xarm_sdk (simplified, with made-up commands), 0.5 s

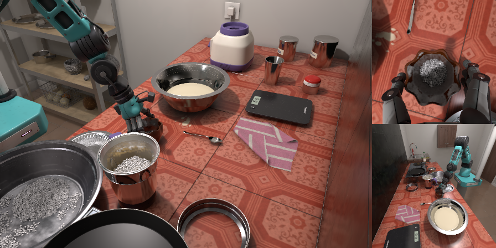R 472 292 40, 42 13 -90, 30 -96 0, 105, tips 0 -61 121, 19 59 123, 0 59 123, -19 59 123. Camera 913 -242 571, -39 70 -60, 88 48 -2
arm.set_servo_cartesian([472.0, 291.9, 40.5, -179.8, -26.1, 17.1])
arm.set_gripper_position(842)
arm.move_thumb(0.0, -60.5, 121.4)
arm.move_index(19.3, 58.7, 123.2)
arm.move_middle(0.0, 59.1, 122.6)
arm.move_ring(-19.3, 59.1, 123.2)

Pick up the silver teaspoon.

arm.set_servo_cartesian([469.7, 290.6, 73.9, -179.8, -26.1, 17.1])
arm.set_gripper_position(846)
arm.move_thumb(0.0, -60.8, 121.4)
arm.move_index(19.3, 58.3, 123.3)
arm.move_middle(0.0, 59.1, 122.7)
arm.move_ring(-19.3, 59.1, 123.3)
